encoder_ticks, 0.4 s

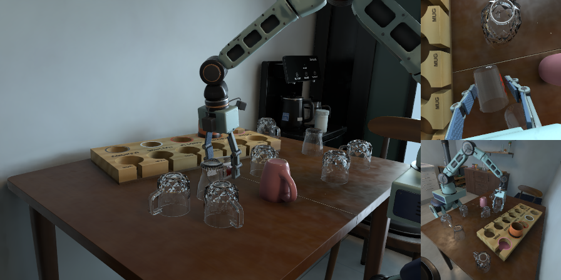R joints -21 41 3 89 -14 54 -61, 539 166 36, 0 -17 -98, -100 -5 0, 77. Torso joints 240. Camera -81 898 373, 65 -71 -26, -73 -68 2
1814,2519,2087,3062,1887,2664,1357,77,240

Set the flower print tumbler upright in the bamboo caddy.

1640,2621,1984,2937,1778,2832,1490,77,241
